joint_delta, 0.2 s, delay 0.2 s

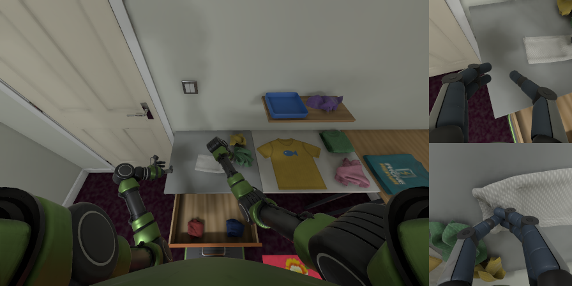R joints -26 18 73 -35 -109 -60, 535 -71 838, 8 2 -100, 16 99 3, 0, tips 0 -5 145, 12 -3 144, -12 5 147. L joints 32 -10 115 58 -109 41, 465 272 949, 63 -22 -74, -33 -94 0, 31, tips 0 25 146, 12 -23 146, -12 -23 147. Torso joints 698. Base. Head 0 55. Camera 105 1 1693, 57 0 -82, 0 -100 0

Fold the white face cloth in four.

R475476586503495525500t500529481i500482489m500473485 L500500499500500500499t500500500i500499500m500500500 B500500500
